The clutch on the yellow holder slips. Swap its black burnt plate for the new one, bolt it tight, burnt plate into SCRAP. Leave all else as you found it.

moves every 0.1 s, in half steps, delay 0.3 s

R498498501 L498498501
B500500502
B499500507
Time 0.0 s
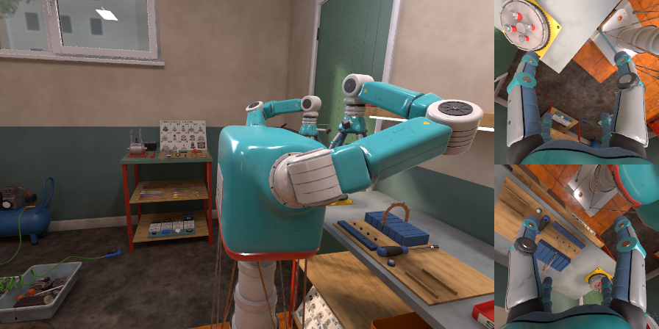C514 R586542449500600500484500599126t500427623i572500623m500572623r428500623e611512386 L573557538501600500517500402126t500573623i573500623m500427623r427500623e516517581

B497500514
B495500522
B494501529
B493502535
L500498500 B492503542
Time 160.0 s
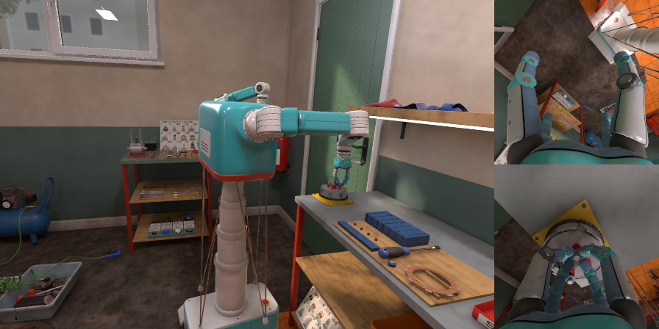C514 R620596552500600500403500476016t500485623i515500623m500515623r485500623e601520486 L526538646501600500537499407126t500573623i573500623m500427623r427500623e465508679

R500498500500608500500
R498498501498608501500
R498496501500608500500
R498496499500608500500
R499498498500602500500
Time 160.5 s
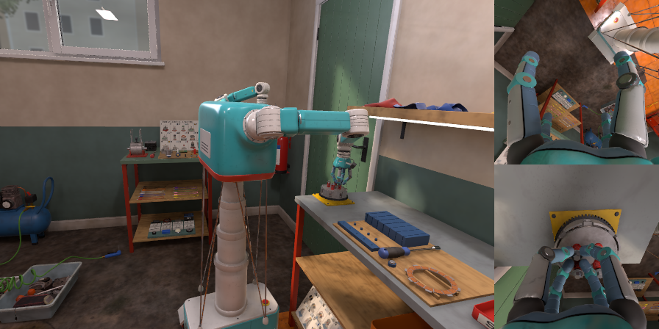C514 R620596552500600500430500572016t500485623i515500623m500515623r485500623e601519487 L526538645501600500537499407126t500573623i573500623m500427623r427500623e465508679

R499498498500562500500
R498498499500522500500
hold
hold
R500500500t500504500i496500500m500496500r504500500
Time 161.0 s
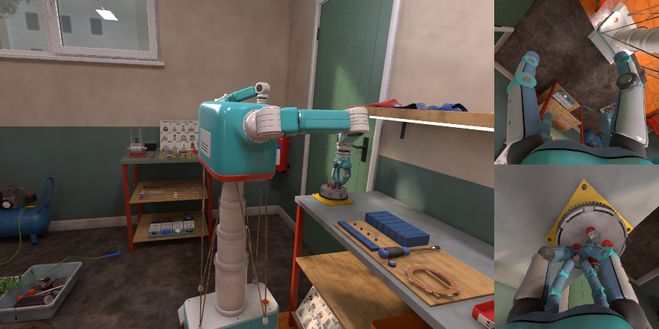C514 R620596552500600500493500600016t500485623i515500623m500515623r485500623e601518487 L526538646501600500537499407126t500573623i573500623m500427623r427500623e465508679

R500504500500492500500t500504498i493500497m500494497r507500497
R498504501500454500500t500515492i478500487m500479488r521500488
R498500499500412500500t500504498i494500497m500496498r505500497
R498500499500394500500t500505499i493500497m500494498r507500497
R498500499500390500500t500505498i491500496m500492497r508500496
R498500499500390500500t500506497i490500495m500491496r510500495e500500500
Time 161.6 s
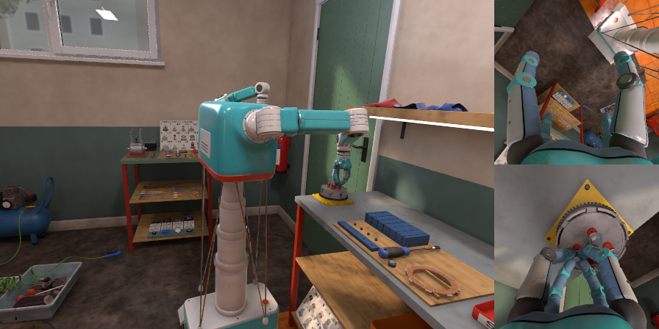C514 R620597552500600500469500595008t500490622i511500622m500511621r489500622e601519487 L525538645501600500537499407126t500573623i573500623m500427623r427500623e465508679

R499502498500390500500t500507496i489500494m500490495r511500494
R499502498500390500500t500508496i488500493m500489494r512500494
R499502498500390500500t500509495i486500492m500487493r513500492
R500502500500392500500i485500491m500486492r515500492
R498502499499390498500t500510494i484500490m500485491r516500490
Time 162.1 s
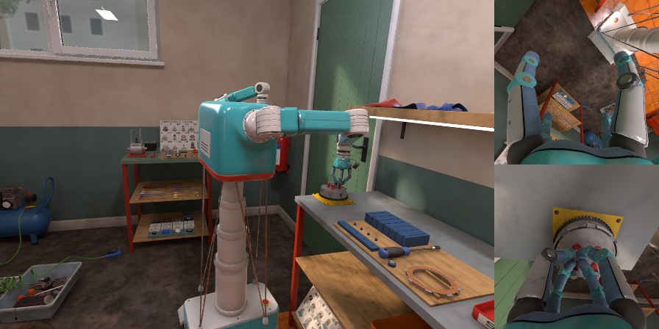C514 R620596552500600500402500522008t500490622i511500622m500511622r489500622e601520486 L525538646501600500537499407126t500573623i573500623m500427623r427500623e465508679

R498502499499390498500t500511493i483500489m500484490r517500489
R500502500500390500500t500512493i482500488m500483489r518500489
R500502500500390500500t500513493i481500488m500482489r519500488
R498502501500390500500t500513492i479500486m500480487r520500487
R498502501500390500500t500514491i478500485m500479486r521500485
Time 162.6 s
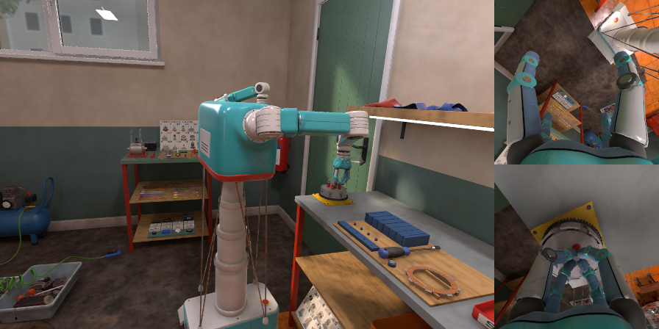C514 R620596552500600500431500428007t500490622i511500622m500511622r489500622e601522486 L525538645501600500537499407126t500573623i573500623m500427623r427500623e465508679

R498502501500390500500t500515491r523500485
R498502501502390499500t500515490i477500483m500477484r524500483
R498502501502390499500t500516489i476500482m500476483
R498502501500390500500t500517488i475500481m500475482r526500481
R498502501500390500500
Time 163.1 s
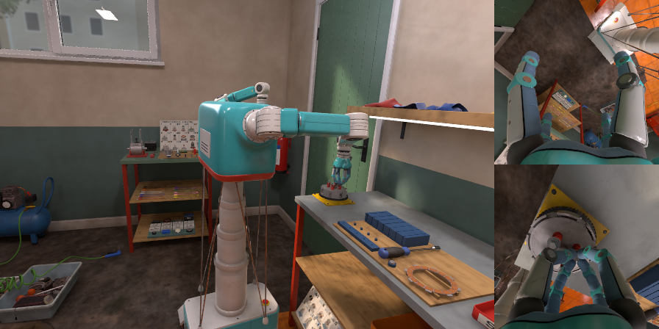C514 R620596552500600500527500404007t500490622i510500622m500511622r489500622e601523486 L525538645501600500537499407126t500573623i573500623m500427623r427500623e465508679

R498502501501390502500t500518488i473500479m500473480r528500479
R498502499501390502500t500519487i472500478m500472479r528500478
R496502499501390502500i472500477m500472478r529500477
R496502499501388502500t500520486i471500476m500471477r530500476
R496502501501390502500
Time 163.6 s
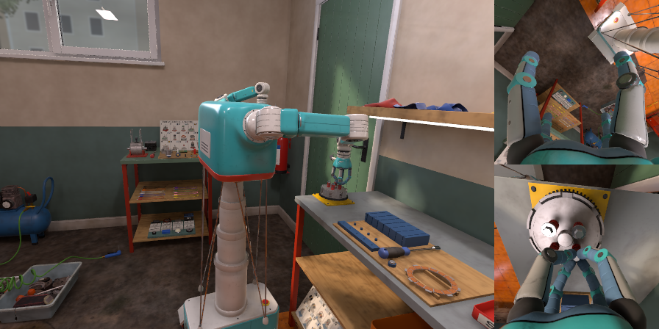C514 R621596552500600499596500474006t500491621i509500622m500511622r489500622e601524486 L526538645501600500537499407126t500573623i573500623m500427623r427500623e465508679

R496502499501390502500
R496502499501390502500
R496502499501398502500
R496502499500436500500
hold
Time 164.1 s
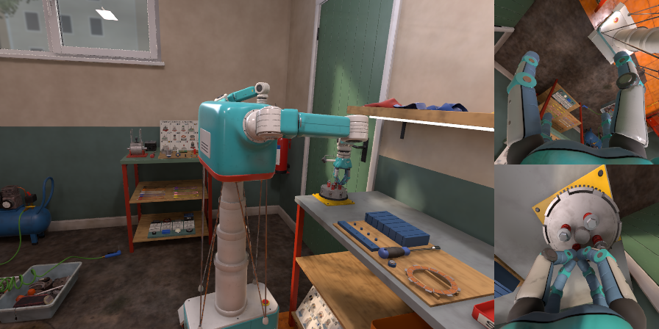C514 R621596552500600500564500577006t500491621i509500622m500511622r489500622e601524486 L526538646501600500537499407126t500573623i573500623m500427623r427500623e465508679

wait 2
R498500499t500518488i475500480m500474480r527500479
R498498499t500509494i486500490m500484490r516500489
R498494499t500499500i500500499m500499499r502500499
R498494499499506502500t500495502i506500502m500504502r496500501
R498494499501546502500t500495502i506500502m500505502e500492500
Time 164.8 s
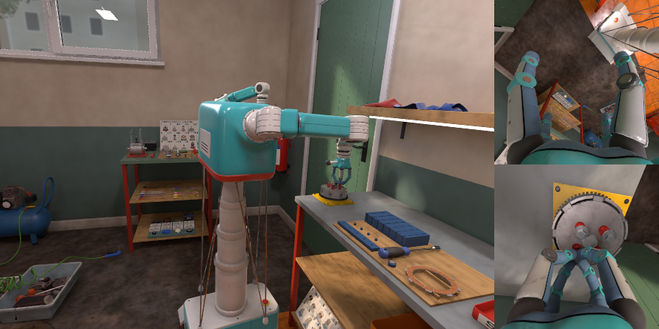C514 R621596552501600500540500592006t500491621i509500622m500511622r489500622e601524485 L526538646501600500537499407126t500573623i573500623m500427623r427500623e465508679

R498494499500588500500t500496501i506500501r495500501
R499496498500604500500t500498500i503500500m500502500r498500500
R500498500500608500500i501500500
R500498500500608500500t500501500i499500500
R498496501500608500500
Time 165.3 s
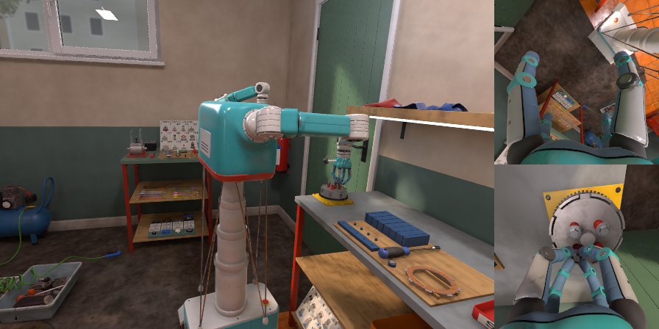C514 R620596552500600500575500566016t500485623i515500623m500515623r485500623e601523485 L526538645501600500537499407126t500573623i573500623m500427623r427500623e465507679

R498496499500608500500
R498498499500608500500
R499498498500610500500
R500498500500610500500
R498496501500608500500e500488506
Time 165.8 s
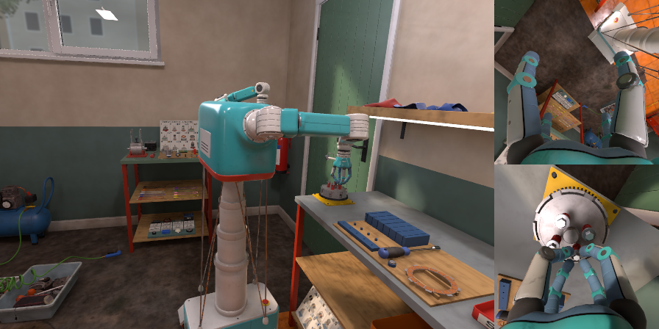C514 R620596552499600500595500469016t500486623i515500623m500515623r485500623e601523485 L526538646501600500537499407126t500573623i573500623m500427623r427500623e465507679

R498496501500608500500
R498498499499608498500
R498498499499608498500
R500496500500608500500
R499498498500608500500
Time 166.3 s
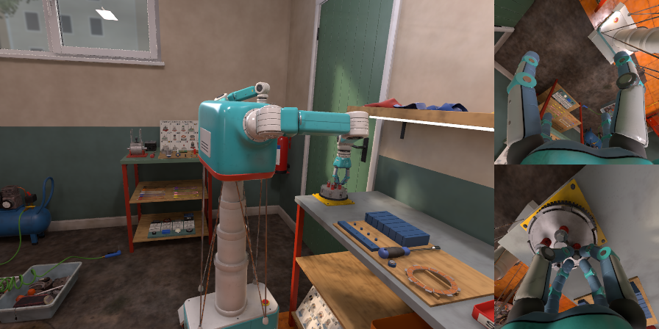C514 R620596552500600500521500402016t500486623i515500623m500515623r485500623e601521486 L525538646501600500537499407126t500573623i573500623m500427623r427500623e465507679

R498498499500608500500
R498496501500610500500
R500496500500610500500
R499498498500608500500
R498498499500608500500
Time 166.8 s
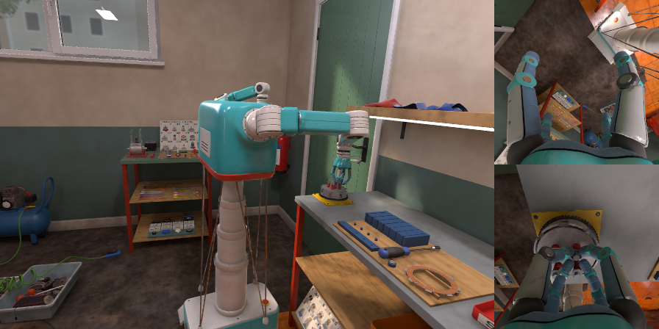C514 R620596552500600500427500432016t500486623i515500623m500515623r485500623e601520486 L526538646501600500537499407126t500573623i573500623m500427623r427500623e465507679

R498496499500608500500
R498496501500608500500
R498498501500608500500e499490504
R498498501500610500500
R500496500500608500500
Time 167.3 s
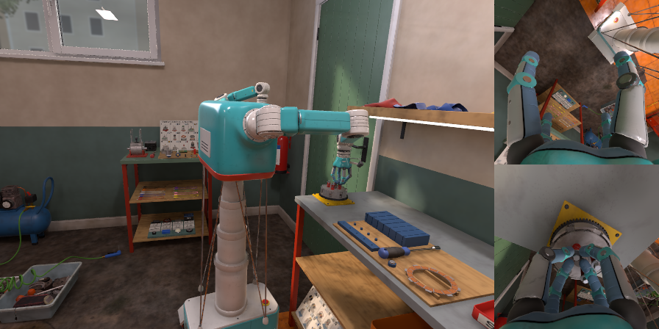C514 R620596552500600500407500537016t500486623i515500623m500515623r485500623e601520486 L526538646501600500537499407126t500573623i573500623m500427623r427500623e465507679

R499496498500608500500
R498498499500602500500
R498498501500562500500
hold
hold
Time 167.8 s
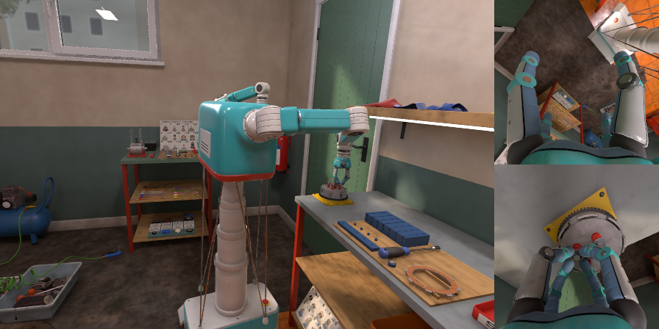C514 R620596552500600500475500597016t500486623i515500623m500515623r485500623e601517487 L526538645501600500537499407126t500573623i573500623m500427623r427500623e465507679

R499496498500500500500
Rt500504500i496500500m500496500r503500500
R498500499t500505498i494500497m500494497r505500498
R498504499500492500500t500515491i479500487m500479487r520500488
R498504499500454500500t500503498i495500498m500495498r504500498
R500502500500414500500t500510494i484500491m500484491r515500491
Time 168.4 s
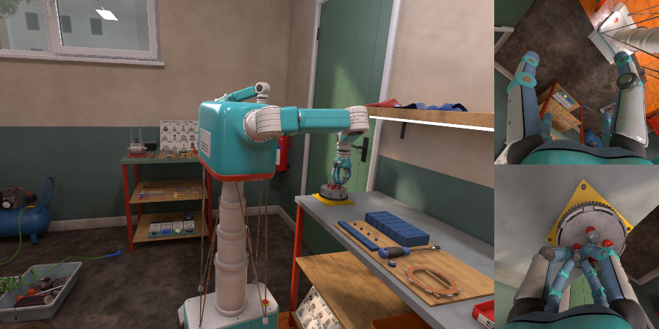C514 R620596552500600500492500600013t500487623i513500623m500514623r486500623e601517487 L526538646501600500537499407126t500573623i573500623m500427623r427500623e465507679

R500502500500394500500t500520487i471500478m500471478r528500479
R498502499500390500500t500528477i462500463m500462463r537500464
R498502499500390500500t500527478m500463464
R498502501500390500500t500526479i463500465m500463465r536500466
R498502501499390498500t500525480i464500467m500464467r535500468
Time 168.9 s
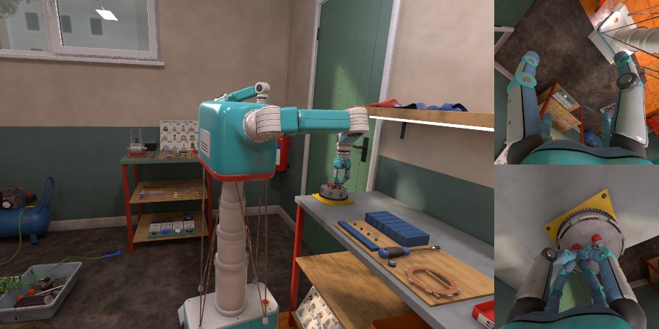C514 R620596552500600500434500575006t500491621i511500622m500511622r489500622e601519487 L525538645501600500537499407126t500573623i573500623m500427623r427500623e465507679

R498502501499390498500t500524481i465500468m500465468r535500469
R498502501500388500500i465500469m500465469r534500470
R498502501500388500500t500523482i466500470m500466470r534500471
R498502499500390500500r533500471
R498502499502390499500
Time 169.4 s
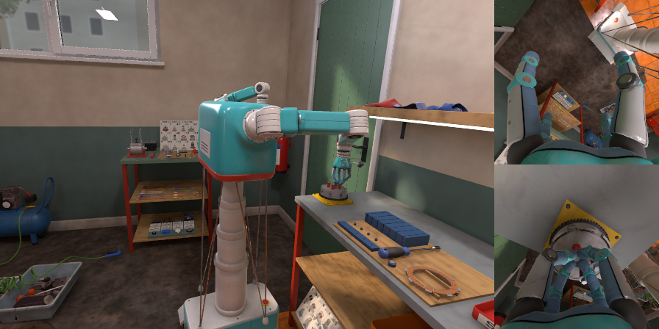C514 R620596552500600500402500482006t500491621i511500622m500511622r489500622e601521487 L525538645501600500537499407126t500573623i573500623m500427623r427500623e465507679

R498502501502390499500t500523483i467500471m500467471r533500472
R498502501500390500500
R498502501500390500500
R498502499502390499500
R498502499502390499500t500522483i467500472m500467472r532500473
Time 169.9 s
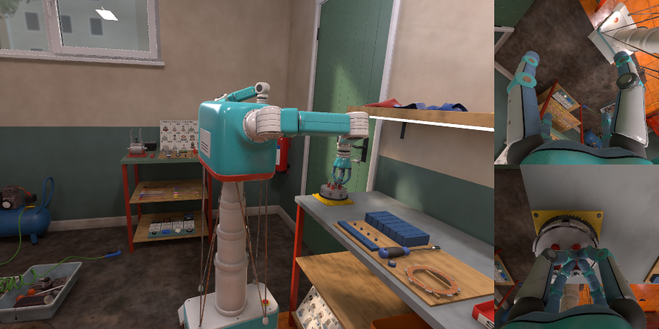C514 R620596552500600500476500403006t500491621i511500622m500511622r489500622e601522486 L525538645501600500537499407126t500573623i573500623m500427623r427500623e465507679

R498502499500390500500
R496502501500388500500
R496502499501388502500t500522484e500502500
R498502499501390502500
R498502499500390500500
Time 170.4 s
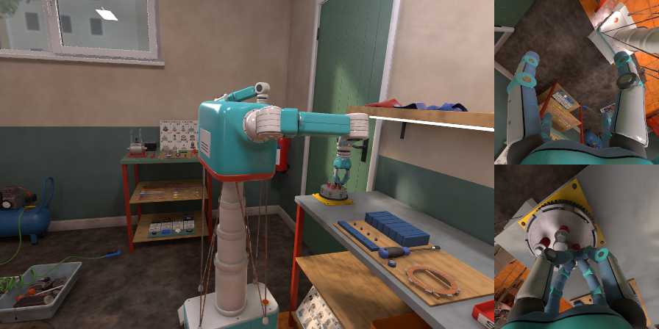C514 R621596552500600500563500423006t500491621i510500622m500511622r489500622e601523486 L526538646501600500537499407126t500573623i573500623m500427623r427500623e465507679

R496502499500390500500i468500473m500468473r532500474
R498502499498390501500
R498502499498390501500
R498502499499392502500
R498504499499390502500
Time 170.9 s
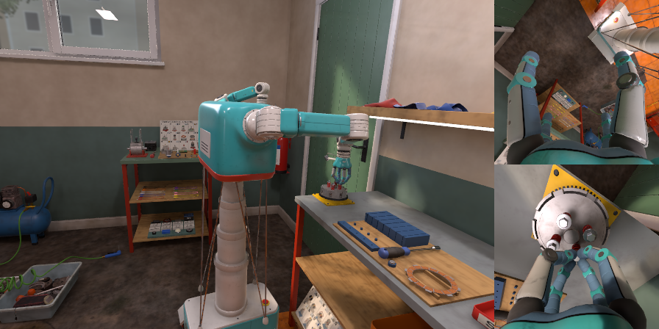C514 R620596552501600500599499515006t500491621i510500622m500511622r489500622e601523486 L525538645501600500537499407126t500573623i573500623m500427623r427500623e465507679

R498504499500396500500t500521485i469500474m500469474r531500475
R498504499500436500500
R498504499498478501500
hold
hold
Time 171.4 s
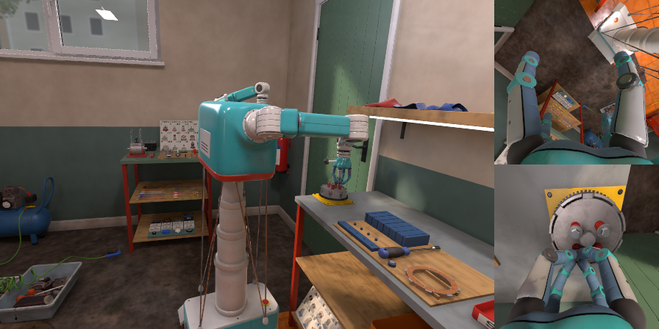C514 R620596552500600501544499590006t500491621i510500622m500511622r489500622e601524485 L525538645501600500537499407126t500573623i573500623m500427623r427500623e465507679

R498502499t500519487i471500478m500471478r528500478
R498498499t500510494i483500489m500483489r517500489
R498496499t500498500i498500499m500498499r502500499
R499494498500506500500t500494502i504500501m500504501r497500501
R499494498500542500500t500494502i505500501r496500501
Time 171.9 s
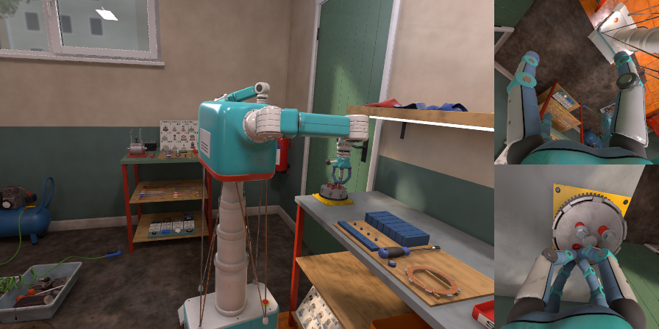C514 R620596552500600500540500592006t500491621i510500622m500511622r489500622e601524485 L526538646501600500537499407126t500573623i573500623m500427623r427500623e465507679

R498496499500580500500i505500501m500505501r495500501
R498498501500596500500i502500501m500502501r498500501
R498498501500600500500e500490506
R498496501500602500500t500501500
R500496500500600500500t500501500
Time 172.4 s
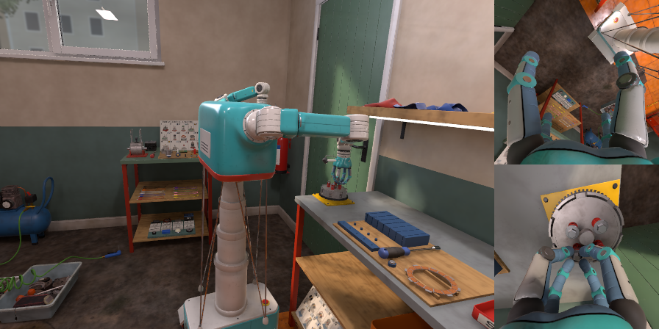C514 R620596552500600500579500561017t500485623i515500623m500515623r485500623e601524485 L526538646501600500537499407126t500573623i573500623m500427623r427500623e465507679

R499498498500600500500
R499498498500600500500
R498498499500600500500
R498496499500600500500
R499496498500600500500
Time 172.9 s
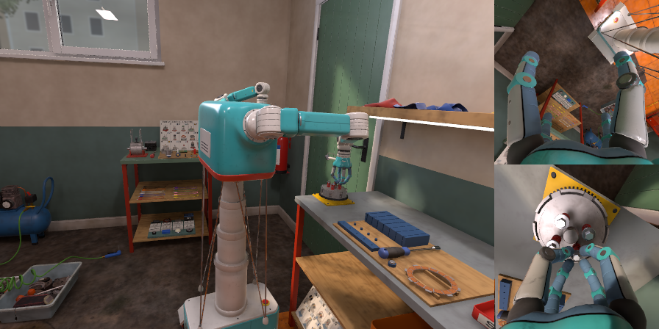C514 R620596552500600500595500470016t500486623i515500624m500515624r485500623e601522486 L526538646501600500537499407126t500573623i573500623m500427623r427500623e465507679

R500498500500600500500
R498498501499600498500
R498496501499600498500
R498496501500600500500
R499498498500602500500
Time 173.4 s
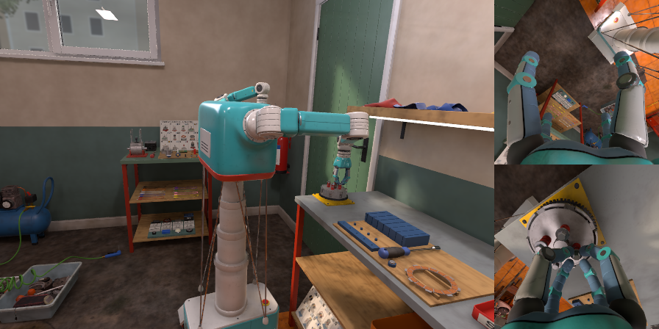C514 R620596552500600500522500402016t500486623i515500624m500515624r485500623e601522486 L526538646501600500537499407126t500573623i573500623m500427623r427500623e465507679

R499498498500600500500
R498496501500600500500
R498496501499600498500e500490506
R498498499499600498500
R498498499500600500500
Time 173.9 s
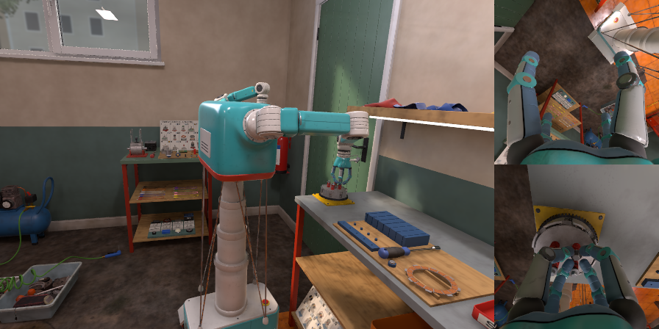C514 R620595552499600500440500420016t500486623i515500624m500515624r485500623e601521486 L526538646501600500537499407126t500573623i573500623m500427623r427500623e465507679

R499496498500600500500
R500498500500600500500
R498498501500594500500
R498496501500558500500
R498496499500520500500
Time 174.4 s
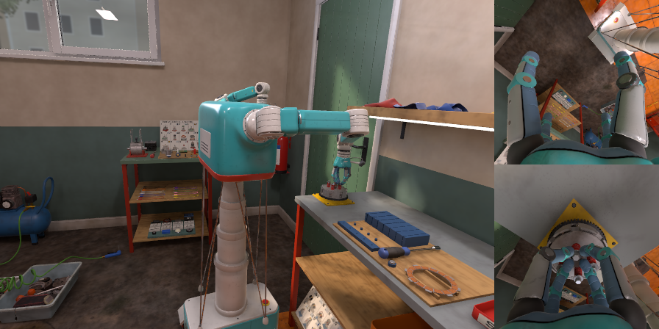C514 R620596552500600500401500512016t500486623i515500624m500515624r485500623e601519487 L526538646501600500537499407126t500573623i573500623m500427623r427500623e465507679

hold
hold
R500502500t500504500i496500500m500496500r504500500
R500506500500492500500t500509496i487500494m500487494r512500494
R498504501500458500500t500503500i496500500m500496500r504500500
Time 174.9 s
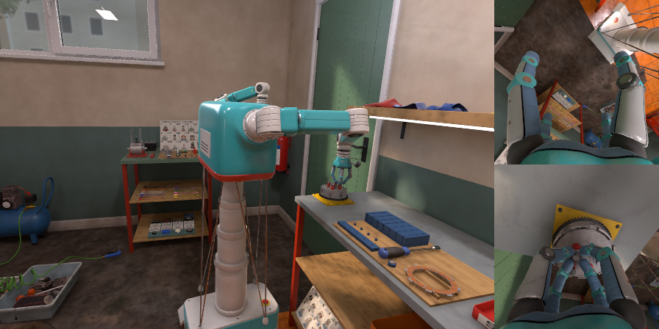C514 R620596552500600500404500529016t500486623i515500624m500515624r485500623e601519487 L526538646501600500537499407126t500573623i573500623m500427623r427500623e465508679

R498500499500420500500t500505497i492500496m500492496r508500496
R498502499500402500500t500505497i493500496m500493496r507500496
R498502499500398500500t500508496i490500495m500490495r510500495
R499502498500398500500t500508496i488500494m500489494r511500494
R499502498500398500500t500509495i487500493m500488493r512500493
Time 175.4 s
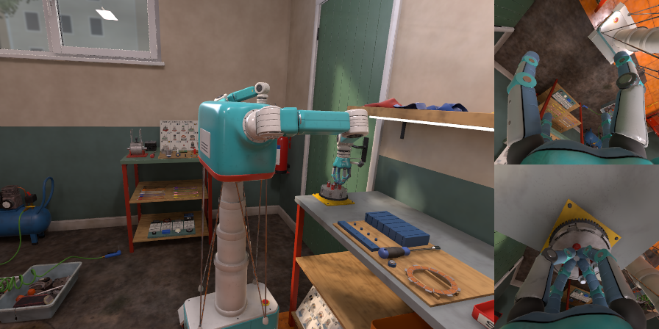C514 R620596552500600500405500470008t500489622i511500623m500511622r489500622e601520487 L526538645501600500537499407126t500573623i573500623m500427623r427500623e465507679

R498502499500398500500t500510495i486500492m500486492r514500492
R498502499500398500500i485500491m500485492r515500492
R499502498500398500500t500511494i483500490m500484491r516500491
R499502498500398500500t500512493i482500489m500483490r517500490
R498502501500398500500t500513493i481500489m500481489r518500489
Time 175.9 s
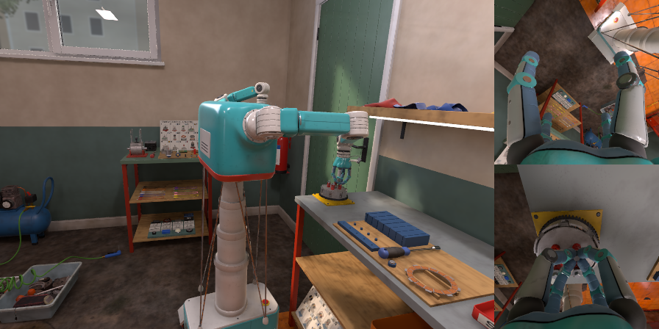C514 R620596552500600500461500408007t500490623i511500623m500511623r489500622e601521486 L526538645501600500537499407126t500573623i573500623m500427623r427500623e465507679

R498502501500398500500t500512493i482500489m500482489
R498502501501398502500t500511494i483500490m500483490r517500490
R498502501501398502500t500510494i484500490m500484490r515500491
R498502499500398500500t500510495i485500492m500485492r514500492
R498502499500398500500t500509495i486500492m500486492
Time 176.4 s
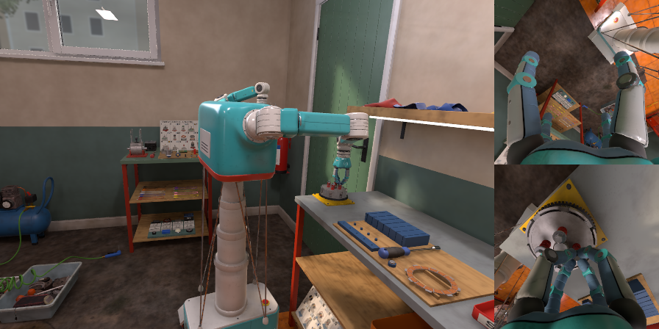C514 R620596552500600500553500415007t500490622i511500623m500511623r490500622e601522486 L525538645501600500537499407126t500573623i573500623m500427623r427500623e465507679

R498504501501398502500m500487492r513500493e499500504
R498504501501398502500t500508496i487500493m500487493
R498504499500398500500m500488493r512500494
R498504499500398500500i488500493
R498504499500398500500t500507496m500489494r511500494
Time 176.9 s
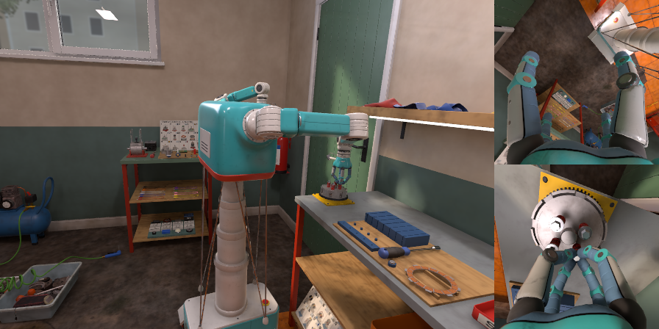C514 R620596552500600500600500494007t500490623i511500623m500510623r489500622e601522486 L525538645501600500537499407126t500573623i573500623m500427623r427500623e465507679

R498504499500398500500i489500494
R498504499498398501500m500490494r510500494
R498504499498406501500
R498504499499440502500m500489494r511500494
Rt500508496i487500493m500487493r512500493
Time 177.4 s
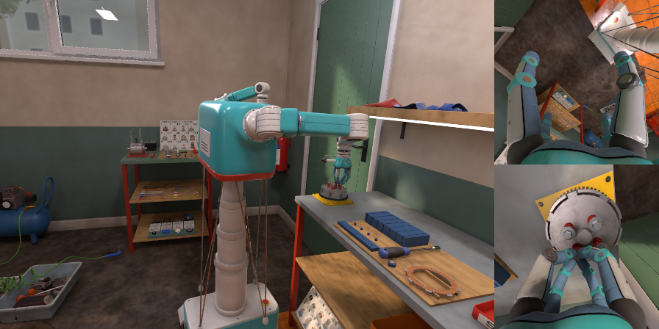C514 R620596552501600500562500578007t500490622i511500623m500511623r489500623e601523486 L525538645501600500537499407126t500573623i573500623m500427623r427500623e465507679

R498504499500496500500t500509495i486500492m500486492r514500492
hold
hold
R498502499
R498500499t500506497i490500495m500490495r510500495
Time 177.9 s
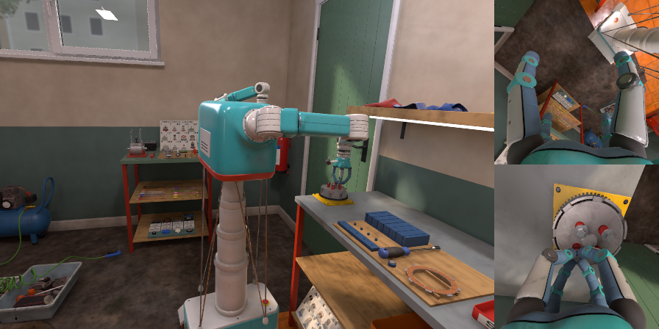C514 R620596552500600500540500592007t500490622i511500623m500511623r489500622e601523486 L525538646501600500537499407126t500573623i573500623m500427623r427500623e465507679

Rt500500499i498500498m500498498r502500498
R498498499t500496500i503500500m500503500r497500500
Rt500495501i504500501m500504501r496500501
Rt500496501i505500501m500505501r495500501
Rr497500501
Rt500499500i502500500m500501500
R498496499t500496500i504500500m500504500r496500500
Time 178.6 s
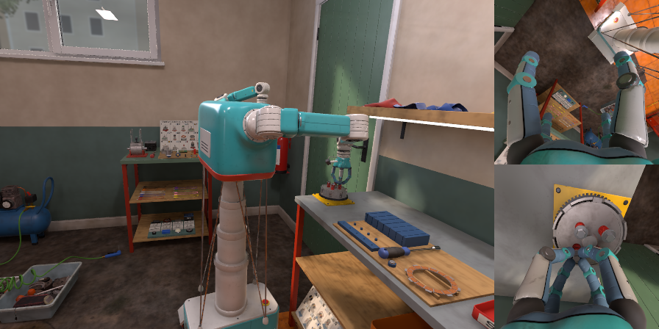C514 R620596552500600500540500592015t500485623i514500623m500514623r486500623e601523486 L526538646501600500537499407126t500573623i573500623m500427623r427500623e465507679

R498490499500506500500t500497500
R500484500500514500500
R500482500500538500500t500499500
R500486500500562500500
R498492499500582500500
R498494499500594500500
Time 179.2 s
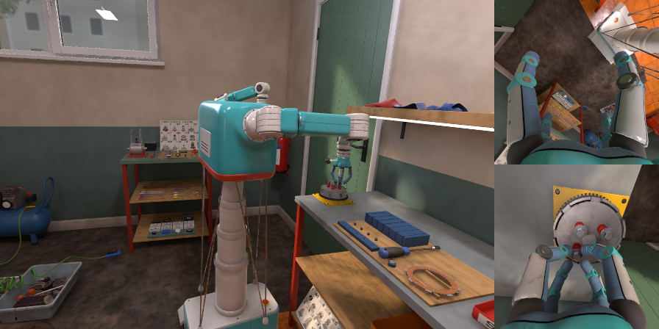C514 R620594552500600500548500588023t500482623i519500623m500518623r482500623e601522485 L526538646501600500537499407126t500573623i573500623m500427623r427500623e465507679

R498496501500598500500
R498496501500600500500
R498496501500600500500
R499494498500598500500e501490502
R499494498500586500500
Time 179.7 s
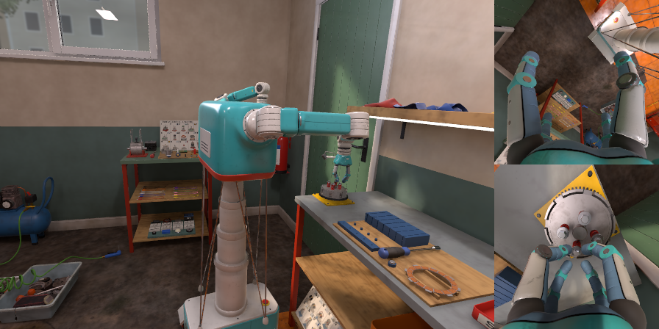C514 R620593552500600500597500524024t500481623i519500623m500519623r481500623e601521485 L526538646501600500537499407126t500573623i573500623m500427623r427500623e465507679

R500496500499568498500
R498498501500540500500
R498496501500514500500
hold
hold
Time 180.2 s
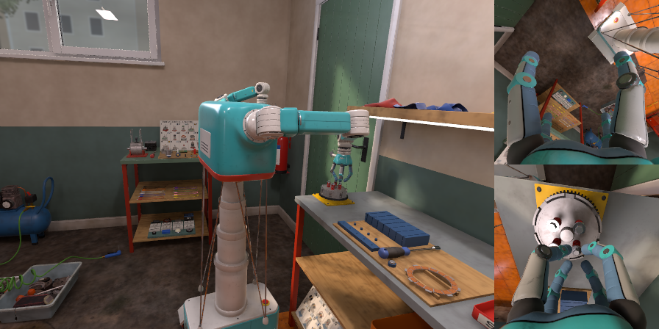C514 R620592552500600500586500449024t500481623i519500623m500519623r481500623e601520486 L526538646501600500537499407126t500573623i573500623m500427623r427500623e465507679

R498508499
R499518498
R499524498
R500524500
R500518500
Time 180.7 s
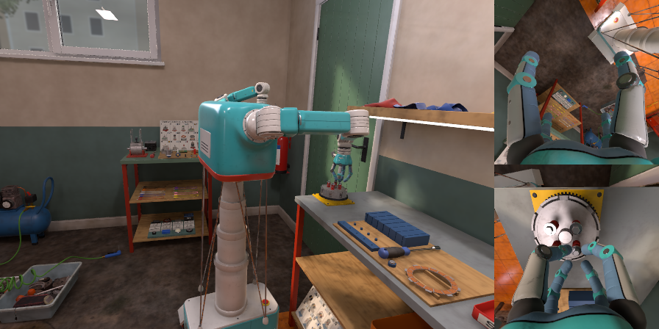C514 R620594552500600500584500446024t500481623i519500623m500519623r481500623e601521486 L526538646501600500537499407126t500573623i573500623m500427623r427500623e465507679

R499512498
R499506498
hold
hold
Rt500504500i495500500m500496500r504500500
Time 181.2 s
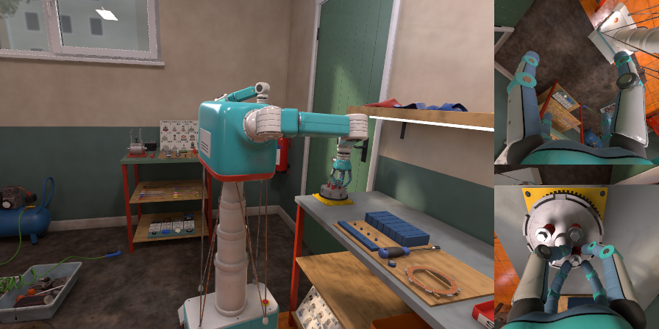C514 R621599552500600500584500447024t500482623i519500623m500519623r481500623e601524487 L525538645501600500537499407126t500573623i573500623m500427623r427500623e465507679

Rm500495500r505500500
Rt500504500i494500500m500495500
Rt500502499i496500498m500496498r503500498
Rt500505498i491500496m500492496r508500496
R498498499t500505498i492500496m500492496r508500496
Rr507500497
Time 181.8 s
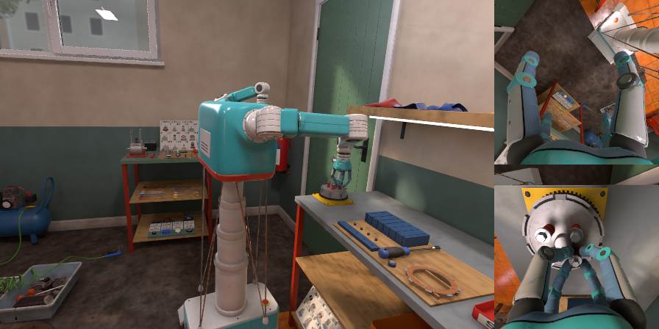C514 R621599552500600500584500446015t500486623i514500623m500514623r486500623e601524487 L526538646501600500537499407126t500573623i573500623m500427623r427500623e465507679

Ri494500497m500494498
Rm500495498
Rt500505498
hold
hold
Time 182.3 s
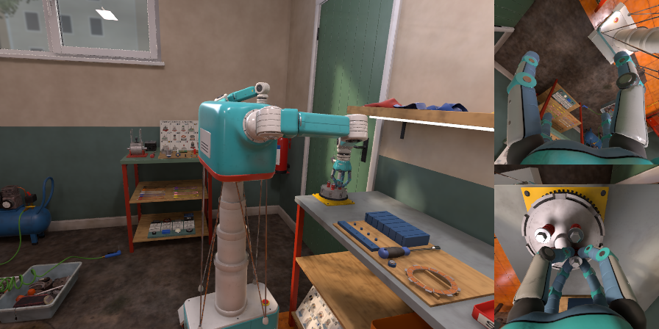C514 R621599552500600500584500446012t500487623i512500622m500512622r487500622e601524487 L526538646501600500537499407126t500573623i573500623m500427623r427500623e465507679

R500494500
R500490500
R498484501
R498476499
R498468494
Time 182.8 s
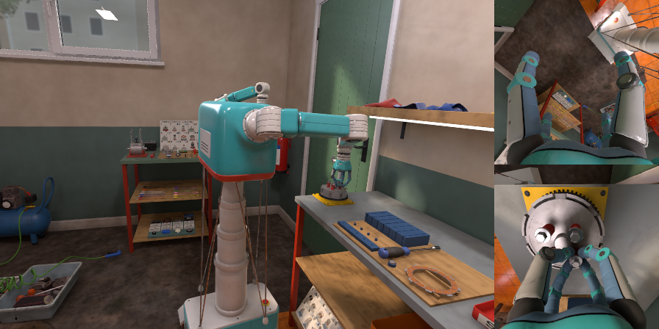C514 R621599552500600500584500446012t500487623i512500622m500512622r487500622e601524487 L526538646501600500537499407126t500573623i573500623m500427623r427500623e465507679

R501462489
R505466474
R508474456
R511484437
R513492421
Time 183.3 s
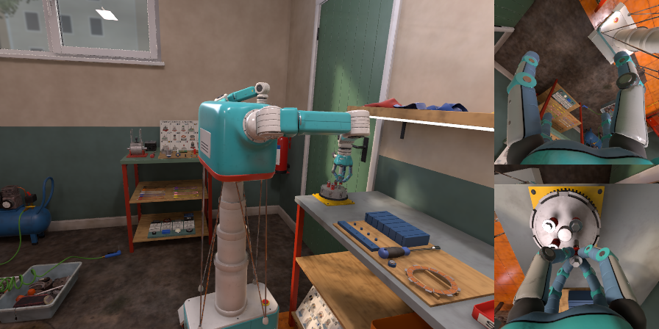C514 R621591549500600500584500446012t500487623i512500622m500512622r487500622e602519483 L526538646501600500537499407126t500573623i573500623m500427623r427500623e465507679

R514498413
R516498410
R516498410
R516500410t500505497i495499498m499494497r506499498
R516498410
